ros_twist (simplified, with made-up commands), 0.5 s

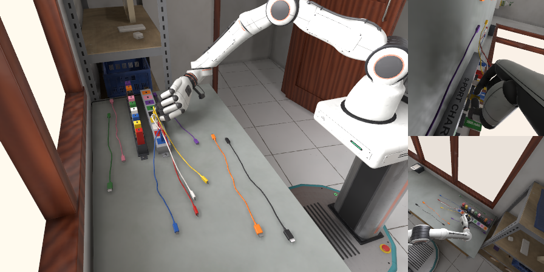R 740 -349 55, 91 -5 -40, 7 100 5, 1, tips 24 49 156, 26 80 158, 9 64 89, -15 61 79, -32 59 72. Base. Camera 837 585 651, -25 -76 -61, -95 31 0

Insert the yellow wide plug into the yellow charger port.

twist: {linear: {x: -0.001, y: -0.001, z: -0.007}, angular: {x: 0.00, y: 0.00, z: 0.00}}
gripper: {position: 0.000}
thumb: {thumb_x: 0.000, thumb_y: 0.000, thumb_z: 0.000}
index: {index_x: 0.000, index_y: 0.000, index_z: 0.000}
middle: {middle_x: 0.000, middle_y: 0.000, middle_z: 0.000}
ring: {ring_x: 0.000, ring_y: 0.000, ring_z: 0.000}
little: {little_x: 0.000, little_y: 0.000, little_z: 0.000}
cmd_vel: {linear: {x: 0.000, y: 0.000}, angular: {z: 0.000}}
